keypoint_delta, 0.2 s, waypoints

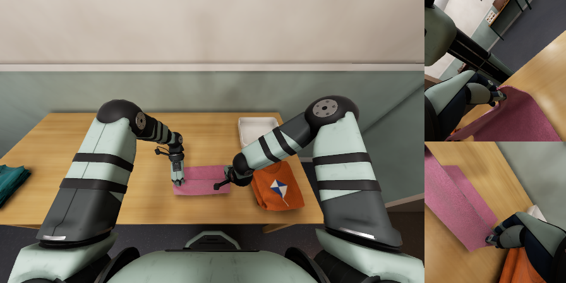R 71 629 260, 0 99 -17, -15 17 97, 0, tips 13 35 105, 14 46 106, 1 41 106, -10 38 102. L -156 628 247, 0 98 -18, -17 17 97, 0, tips 17 -35 106, 16 -46 107, 6 -41 106, -10 -38 102. Base. Head 0 52. Camera 738, 0 79 61, 100 0 0

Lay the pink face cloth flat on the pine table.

R500513507500499500500499500t502525489i502485494m502492496 L500513507500499500500499500t499472487i500517493m499508496r500500500 B500500500
